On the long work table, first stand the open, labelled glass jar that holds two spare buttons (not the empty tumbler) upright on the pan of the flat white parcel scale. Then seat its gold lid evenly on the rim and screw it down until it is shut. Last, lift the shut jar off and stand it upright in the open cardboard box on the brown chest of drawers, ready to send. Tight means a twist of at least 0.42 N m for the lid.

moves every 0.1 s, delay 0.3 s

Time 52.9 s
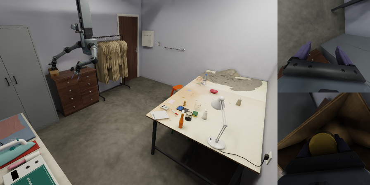C527 R066730923463593494485500599070e148628958 L235714788464587468416454471082e330631781

R500505500
R500505500
R500504500
R500500500
hold
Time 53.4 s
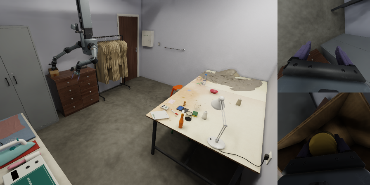C527 R066732923463593494485500599070e148628957 L235714788464587468416454471082e330631781

hold
hold
hold
hold
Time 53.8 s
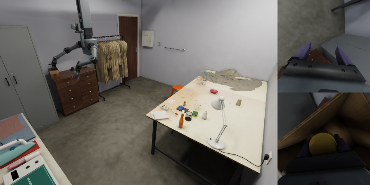C527 R066732923463593494485500599070e148629957 L235714788464587468416454471082e330631781

R500500500500500500514
hold
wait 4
R500495500
R500484500
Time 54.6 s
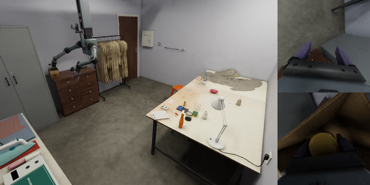C527 R066732922463593494485500599084e148629957 L235714788464587468416454471082e330631781

R500471500
R501460500
R503453500
R505451501
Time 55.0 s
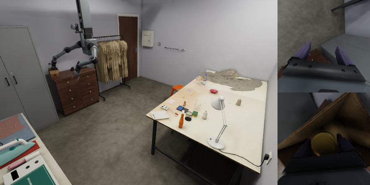C527 R066727922463593494485500599084e148627959 L235714788464587468416454471082e330631781

R507452501
R508457501
R509464500
R508473500
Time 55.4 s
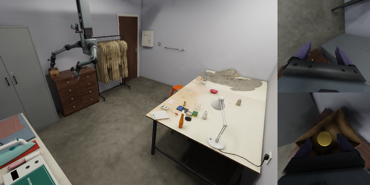C527 R067706923462593494485500599084e147617970 L235714788464587468416454471082e330631781

R505481500
R503491501
hold
R500501500
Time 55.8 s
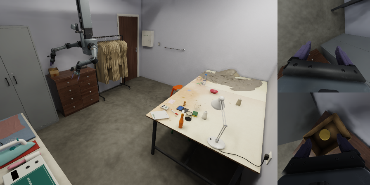C527 R071692923463593494485500599084e148610977 L235714788464587468416454471082e330631781

hold
hold
hold
hold
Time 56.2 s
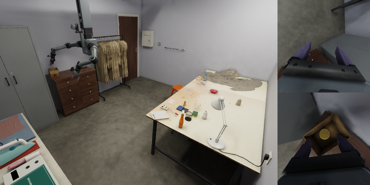C527 R071690923463593494485500599084e148609978 L235714788464587468416454471082e330631781

hold
hold
hold
hold
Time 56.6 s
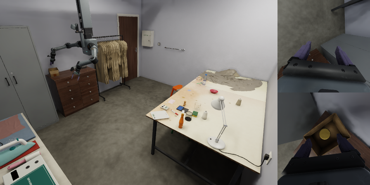C527 R071690923463593494485500599084e148609978 L235714788464587468416454471082e330631781

hold
hold
hold
hold
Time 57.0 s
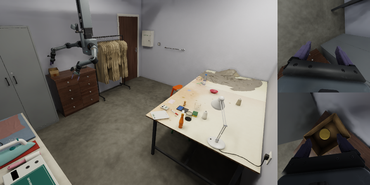C527 R071690923463593494485500599084e148609978 L235714788464587468416454471082e330631781

done
